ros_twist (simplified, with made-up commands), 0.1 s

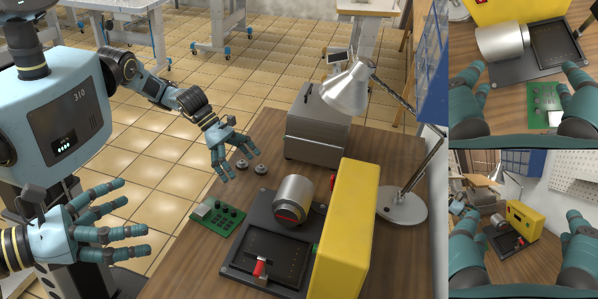R 433 -212 395, 63 77 -7, 77 -62 13, 112, tips 19 -66 131, 19 66 131, -19 66 131, -19 -66 131. L 457 216 178, 72 -16 -67, -25 -97 -3, 102, tips 19 59 131, 19 -59 131, -19 -59 131, -19 59 131. Camera 718 -492 796, -32 73 -60, 92 39 -1

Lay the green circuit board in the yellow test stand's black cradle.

right_twist: {linear: {x: 0.000, y: 0.000, z: 0.000}, angular: {x: 0.00, y: 0.00, z: 0.00}}
right_gripper: {position: 0.112}
right_thumb: {thumb_x: 0.000, thumb_y: 0.000, thumb_z: 0.000}
right_index: {index_x: 0.000, index_y: 0.000, index_z: 0.000}
right_middle: {middle_x: 0.000, middle_y: 0.000, middle_z: 0.000}
right_ring: {ring_x: 0.000, ring_y: 0.000, ring_z: 0.000}
left_twist: {linear: {x: -0.121, y: -0.094, z: -0.159}, angular: {x: 0.07, y: 0.42, z: -0.07}}
left_gripper: {position: 0.102}
left_thumb: {thumb_x: 0.000, thumb_y: 0.000, thumb_z: 0.000}
left_index: {index_x: 0.000, index_y: 0.000, index_z: 0.000}
left_middle: {middle_x: 0.000, middle_y: 0.000, middle_z: 0.000}
left_ring: {ring_x: 0.000, ring_y: 0.000, ring_z: 0.000}
